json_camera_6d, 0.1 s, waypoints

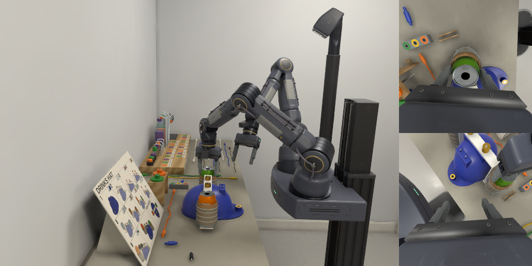R 200 126 1585, -28 94 -21, -84 -13 53, 78. L 39 182 1598, -2 98 21, 92 10 -37, 67. Base. Camera 648, 2 -98 -22
{"right": {"position": [0.200, 0.126, 1.585], "rotation": [-0.464, -0.328, -0.823, -0.840, -0.132, 0.526], "gripper": 0.078}, "left": {"position": [0.039, 0.182, 1.598], "rotation": [0.385, -0.191, 0.903, 0.923, 0.096, -0.373], "gripper": 0.067}, "base": [0.000, 0.000, 0.000]}

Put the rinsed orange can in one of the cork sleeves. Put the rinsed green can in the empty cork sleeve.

{"right": {"position": [0.200, 0.126, 1.585], "rotation": [-0.466, -0.322, -0.824, -0.840, -0.132, 0.527], "gripper": 0.078}, "left": {"position": [0.039, 0.182, 1.598], "rotation": [0.386, -0.191, 0.902, 0.922, 0.096, -0.374], "gripper": 0.076}, "base": [0.000, 0.001, 0.000]}
